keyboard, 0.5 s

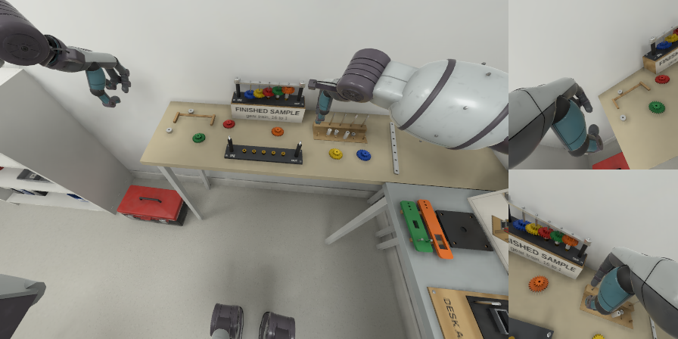R 228 455 520, -5 100 5, 20 -4 98, 12, tips 21 36 153, 23 82 155, 9 55 93. L -408 371 501, -1 100 1, -10 1 -100, 18, tips 24 -31 133, 26 -85 136, 9 -54 93. Base. Camera 577, 0 84 54, 100 0 0

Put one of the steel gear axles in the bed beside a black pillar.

R> d35 f4 w47 e3 j1 x1
